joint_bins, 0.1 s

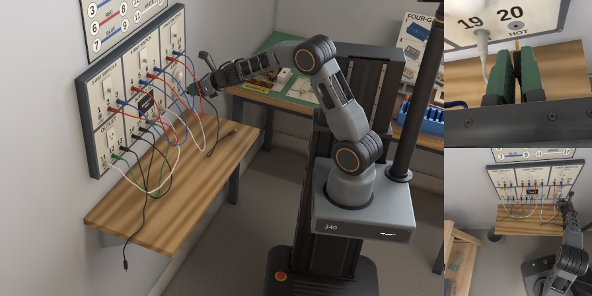R joints 124 32 97 -77 -17 -110, -243 -554 175, -20 -82 -54, -96 28 -6, 11. Torso joints 466. Base. Camera 1388 -236 1213, -78 -10 -62, -15 99 3

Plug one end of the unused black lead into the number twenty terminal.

128 128 128 128 128 128 0 128 128 128 128
